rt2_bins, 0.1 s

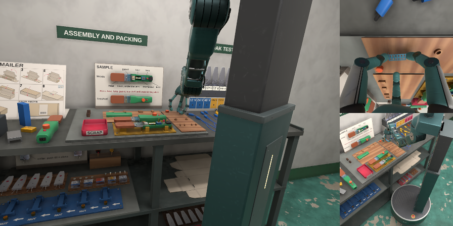R 487 -364 46, 10 18 -98, -56 82 10, 53, tips 0 -30 154, 30 17 154, -34 20 152. Base. Camera -313 537 357, 67 -70 -27, -70 -71 8

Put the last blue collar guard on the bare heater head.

0 126 141 135 128 129 126 190 128 128 128 128 128 128 128 128 128 128 128 128
